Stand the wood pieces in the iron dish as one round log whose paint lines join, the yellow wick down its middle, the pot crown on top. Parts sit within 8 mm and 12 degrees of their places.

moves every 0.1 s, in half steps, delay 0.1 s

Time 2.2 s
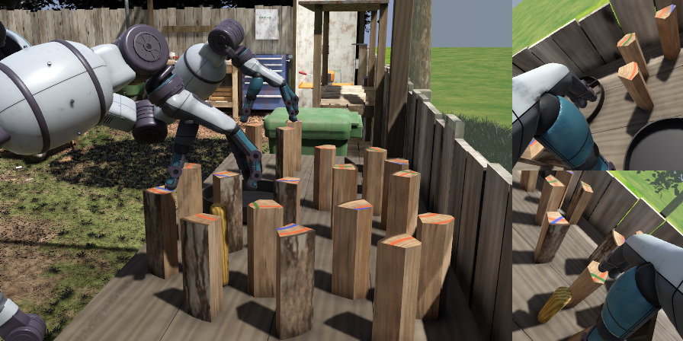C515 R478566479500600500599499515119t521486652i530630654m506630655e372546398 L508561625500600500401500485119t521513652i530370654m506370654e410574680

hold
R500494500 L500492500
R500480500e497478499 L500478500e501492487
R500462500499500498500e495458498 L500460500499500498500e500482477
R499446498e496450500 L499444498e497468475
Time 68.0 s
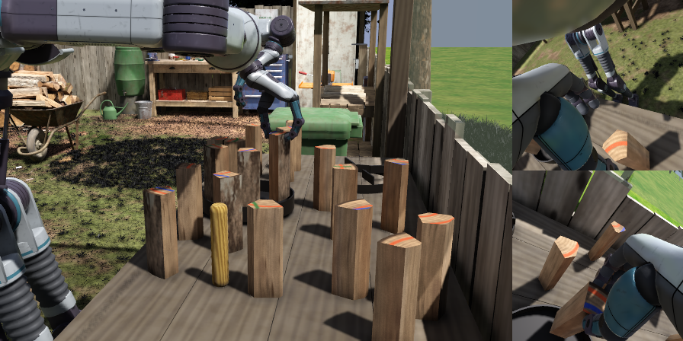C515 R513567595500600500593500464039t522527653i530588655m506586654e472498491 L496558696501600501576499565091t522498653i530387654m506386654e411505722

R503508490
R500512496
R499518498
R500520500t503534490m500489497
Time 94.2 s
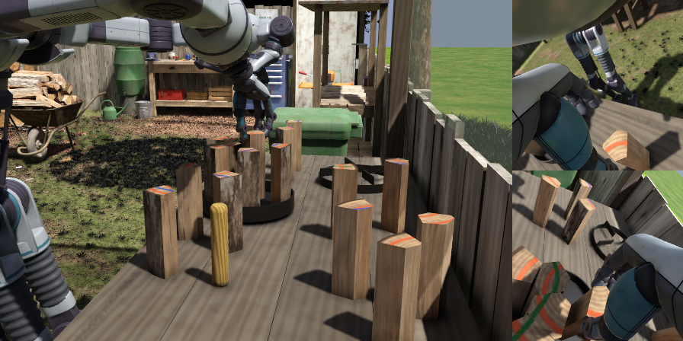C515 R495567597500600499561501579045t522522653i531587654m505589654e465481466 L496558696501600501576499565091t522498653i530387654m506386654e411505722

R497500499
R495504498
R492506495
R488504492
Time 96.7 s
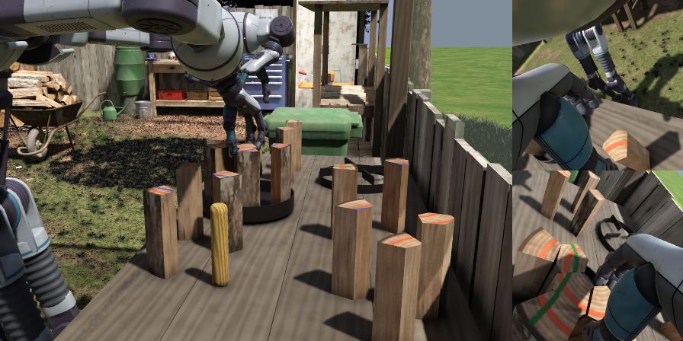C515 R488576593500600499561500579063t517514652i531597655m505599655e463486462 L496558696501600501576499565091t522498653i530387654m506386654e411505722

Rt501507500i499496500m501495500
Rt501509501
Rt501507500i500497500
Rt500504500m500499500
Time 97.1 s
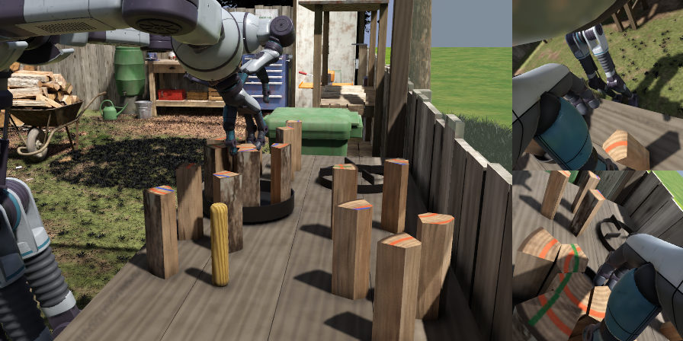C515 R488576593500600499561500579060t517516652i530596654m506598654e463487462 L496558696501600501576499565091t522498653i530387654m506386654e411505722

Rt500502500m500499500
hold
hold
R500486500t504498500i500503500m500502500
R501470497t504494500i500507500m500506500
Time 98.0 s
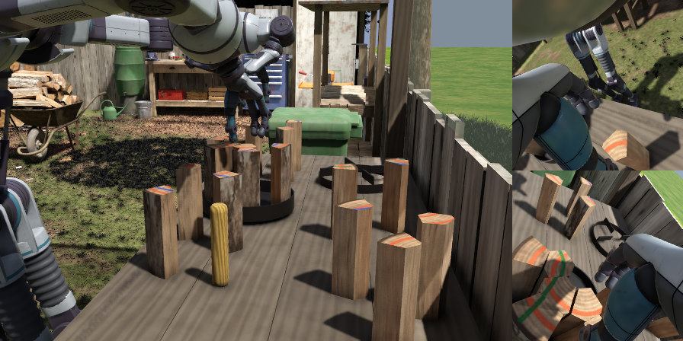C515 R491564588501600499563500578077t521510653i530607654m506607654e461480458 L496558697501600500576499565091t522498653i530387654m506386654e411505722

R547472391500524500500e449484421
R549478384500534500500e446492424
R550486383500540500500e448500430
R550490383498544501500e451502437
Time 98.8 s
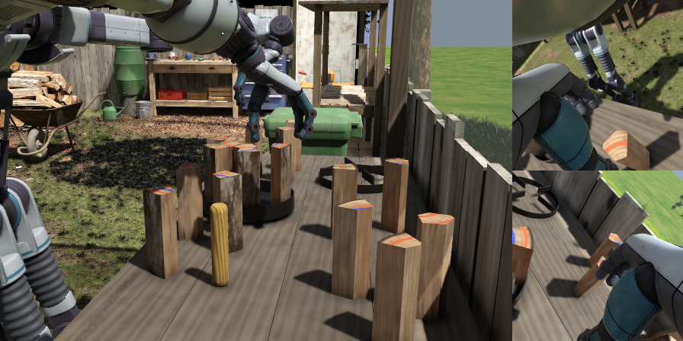C515 R512557540500600500594500533088t521504653i530612654m506612654e439477429 L496558697501600500576499565091t522498653i530387654m506386654e411505722

R552500382497548499500e467506469
R553498384497546499500e471504474
R551502385498546501500e477506479
R551500385499548498500e480504482
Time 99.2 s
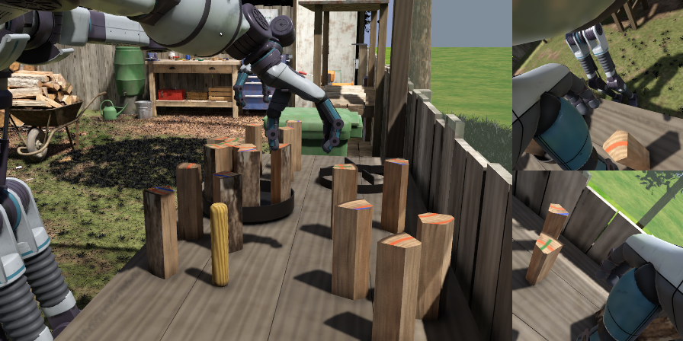C515 R522557514500600500600500498088t521504653i530612654m506612654e431479421 L496558696501600501576499565091t522498653i530387654m506386654e411505722

R551498385499548498500e484502487
R550500383497548499500e491504493
R550500383497548499500e497504497
R551502385498546501500e501502502
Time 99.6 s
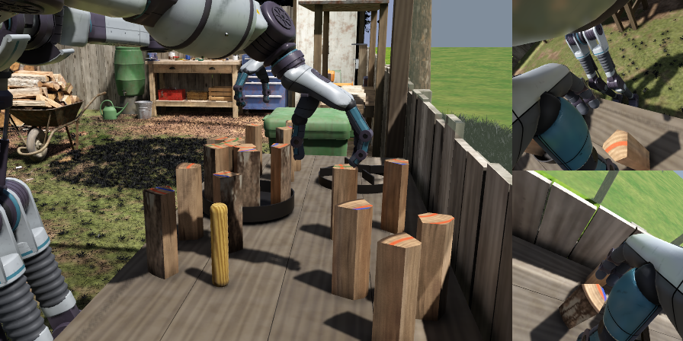C515 R533557489500600501593500463088t521504653i530612654m506612654e427480418 L496558696501600501576499565091t522498653i530387654m506386654e411505722

R551502385498544501500e506504504
R553498384497542499500e507502506
R550504383497534499500e508506505
R552500387497526499500e508504505
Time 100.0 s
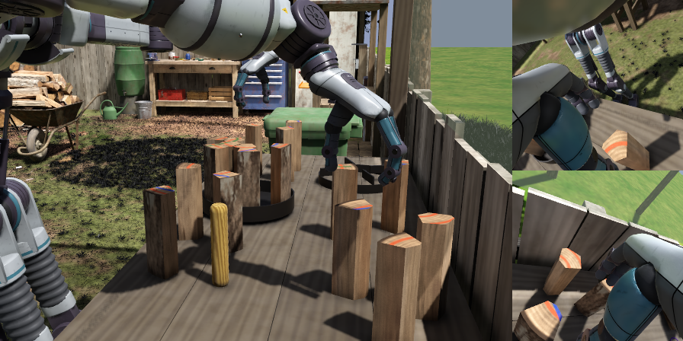C515 R544558464500600501577501436088t521504653i530612654m506612654e427481418 L496558696501600501576499565091t522498653i530387654m506386654e411505722

R546500395497516499500e508506504
R541502410497508499500e506506504
R531498435497504499500
R520498461
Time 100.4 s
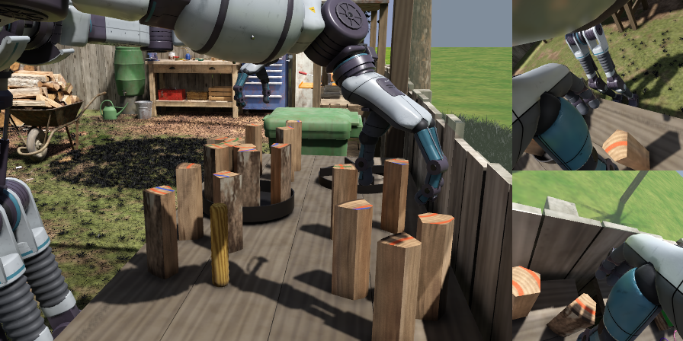C515 R554557442500600500569501428088t521504653i530612654m506612654e428482418 L496558696501600501576499565091t522498653i530387654m506386654e411505722

R509502484
hold
hold
R500502500
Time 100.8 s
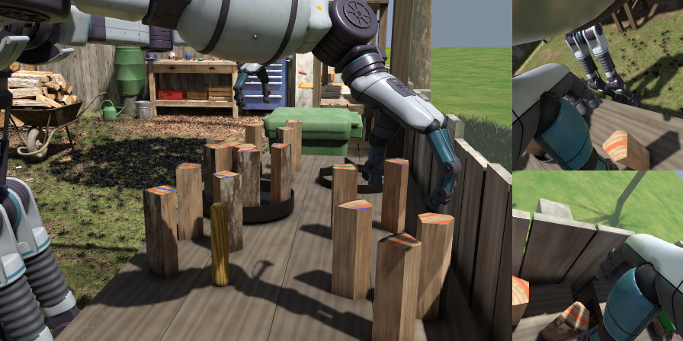C515 R556557439500600500569500428088t521504653i530612654m506612654e429483419 L496558696501600501576499565091t522498653i530387654m506386654e411505722

hold
hold
R500512500t500507500i500496500m500496500
R500528500t500508500i500494500m500495500
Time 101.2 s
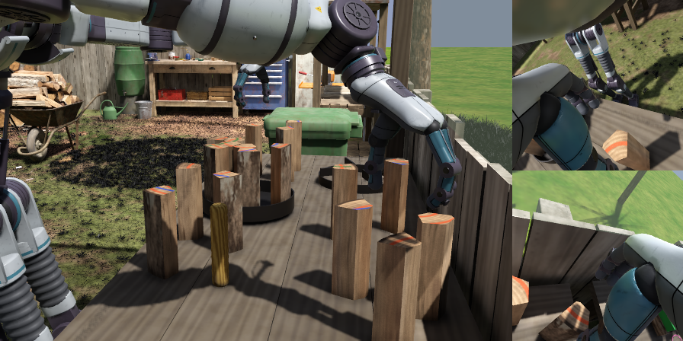C515 R556557439500600500569500428087t521504653i530612654m506612654e429483419 L496558696501600501576499565091t522498653i530387654m506386654e411505722

R500550500500498500500t500508500i500494500m500495500
R503562501t500506500i500494500m500495500e505518502
R502568499t500505500i500495500m500495500e508518505
R500562500t500504500i500495500m500495500
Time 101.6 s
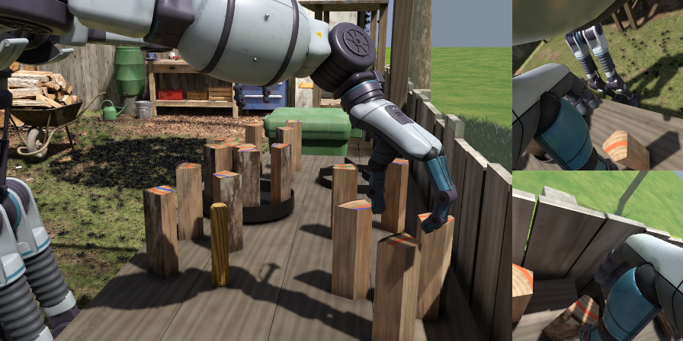C515 R556567439500600500570500428072t522513653i530605654m506606654e430486419 L496558696501600501576499565091t522498653i530387654m506386654e411505722

R500546500t500504500i500495500m500495500
R498534501t500504500i500495500m500495500
R501518502t500504500i500495500m500495500
R501506502t500503500i500495500m500495500
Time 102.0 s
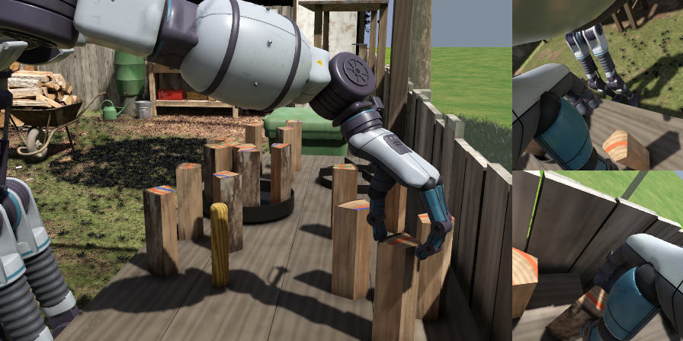C515 R556578439500600500570500428059t522518653i530598654m506599654e432490420 L496558696501600501576499565091t522498653i530387654m506386654e411505722

Rt500504500i500495500m500495500
Ri500495500m500495500
Rt500503500i500495500m500495500
Rt500503500i500501500m500495500
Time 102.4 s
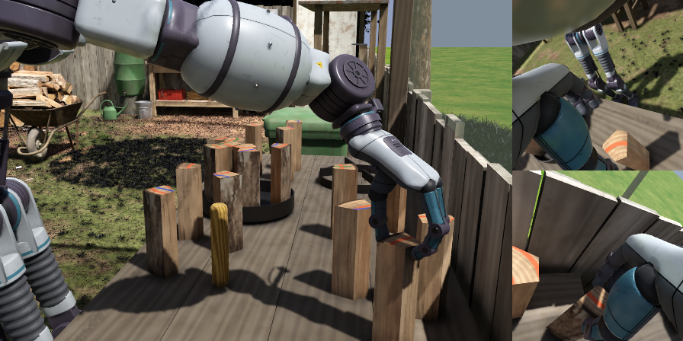C515 R556579439500600500570500428049t522522653i530592655m506592654e432490421 L496558696501600501576499565091t522498653i530387654m506386654e411505722

Rt500499500m500495500
Rm500495500
Rt500506500i500495500m500499500
Rt501521497i500486498m500496499
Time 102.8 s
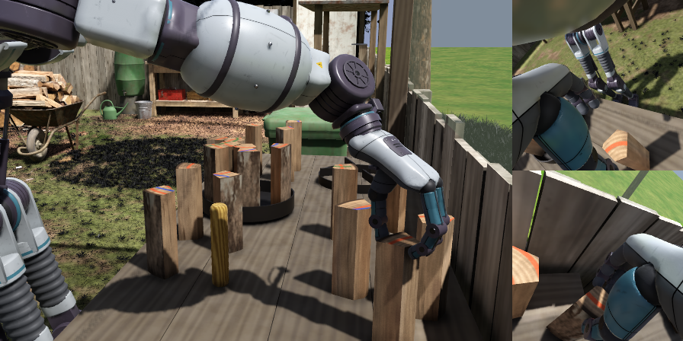C515 R556579439500600500570500428048t522521653i530593655m506587655e432490421 L496558696501600501576499565091t522498653i530387654m506386654e411505722

Rt502533492i500479495m500492497
Rt503534491i500478494m500489496
Rt503534491i499475494m500487496
Rt503534490i499476494
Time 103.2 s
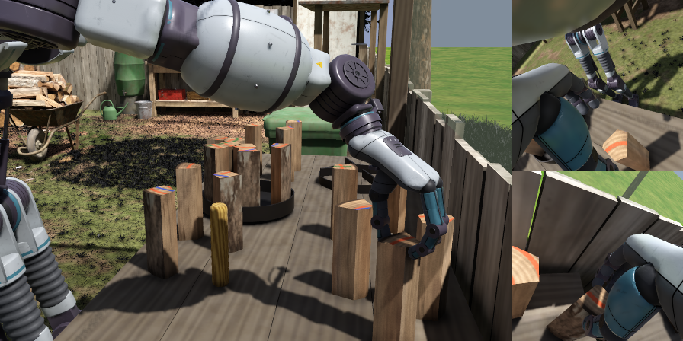C515 R556579439500600500570500428043t522526653i531591654m506588654e432490421 L496558696501600501576499565091t522498653i530387654m506386654e411505722

hold
Rt503535490m501488496
R500498500
R498488501
R498472501
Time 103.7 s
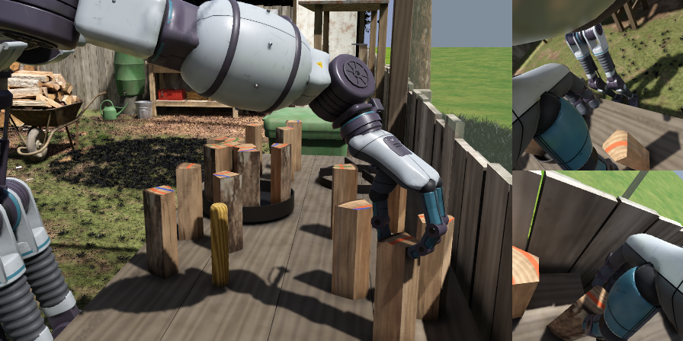C515 R556578439500600500570500428043t521526653i530590655m506587654e432490421 L496558696501600501576499565091t522498653i530387654m506386654e411505722

R499442503500498500500e491474493
R496416508500496500500e486464490
R490392514500494500500e478460487
R485378523500488500500e473458484
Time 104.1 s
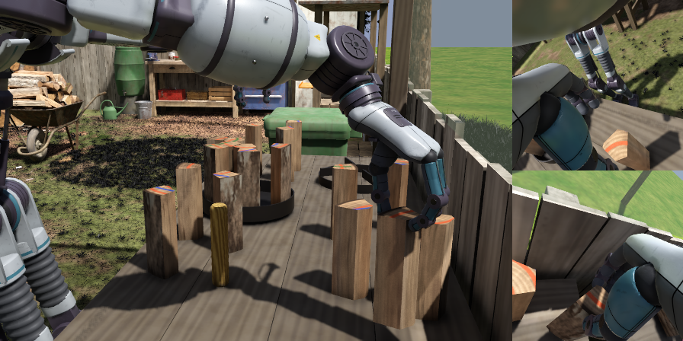C515 R555565440500600500571499430043t521526653i530590655m506587654e430486419 L496558696501600501576499565091t522498653i530387654m506386654e411505722

R478376534500480500500e470458483
R472384547501474502500e468466482
R464392563501470502500e468470482
R456400576501464502500e468470484
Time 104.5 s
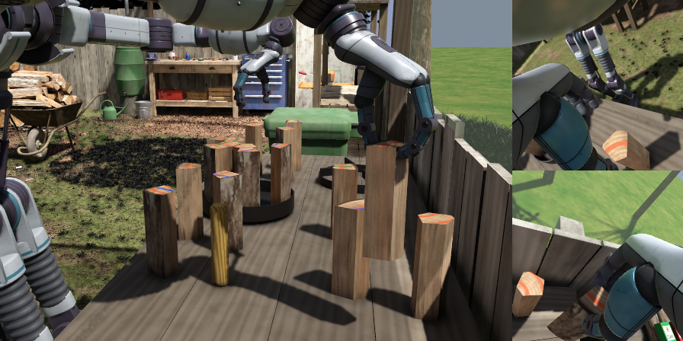C515 R550539448501600500581499442043t521526653i530590655m506587654e423478415 L496558696501600501576499565091t522498653i530387654m506386654e411505722

R447420588501460502500e468478484
R443432598501456502500e471482485
R438450604501456502500e476488488
R436468609501456502500e485490493
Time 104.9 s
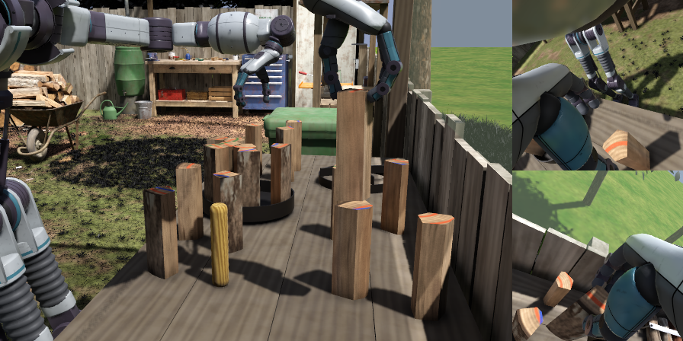C515 R538523467501600499595499469043t521526653i530590655m506587654e416472412 L496558696501600501576499565091t522498653i530387654m506386654e411505722

R436478614503456501500e487494494
R434488614503456501500e495498498
R434498614501456502500e500496500
R434502614501454502500e508496505
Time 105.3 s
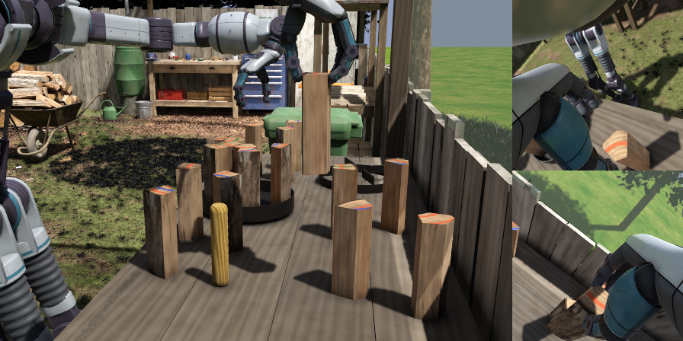C515 R526519488501600499600499497043t521526653i530590655m506587654e414471410 L496558696501600501576499565091t522498653i530387654m506386654e411505722

R434500614503454501500e512496508
R432504615503456503500e520496514
R432502617501456504500e525492516
R432504617501456502500e532490524
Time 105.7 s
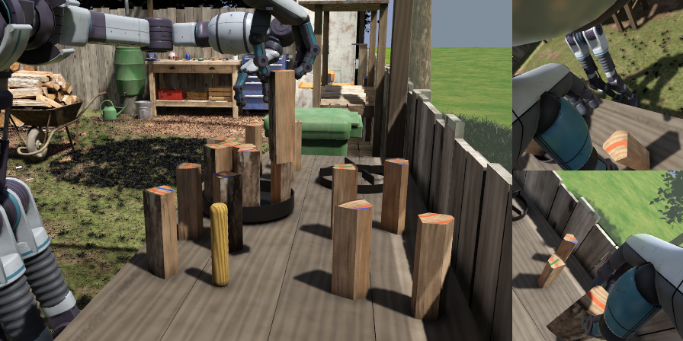C515 R509520516501600498594500534043t521526653i530590655m506587654e416470412 L496558696501600501576499565091t522498653i530387654m506386654e411505722

R432504617503456501500e536488527
R432504615503456501500e540486532
R434506614501456504500e549490539
R434500616501456504500e553488546
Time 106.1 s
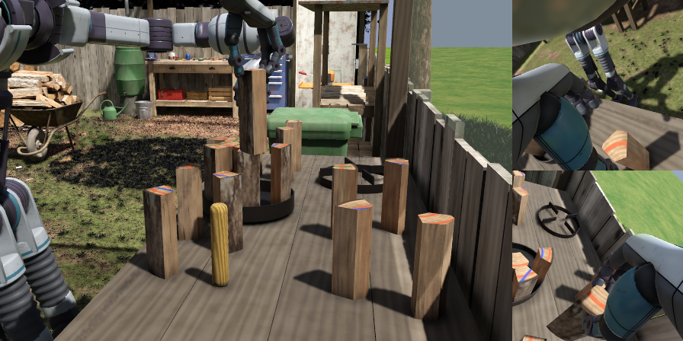C515 R494521540501600498578500562043t521526653i530590655m506587654e424467418 L496558696501600501576499565091t522498653i530387654m506386654e411505722

R434504616503456501500e556486552
R435508612503458501500
R444514597501464502500
R455526579501472502500
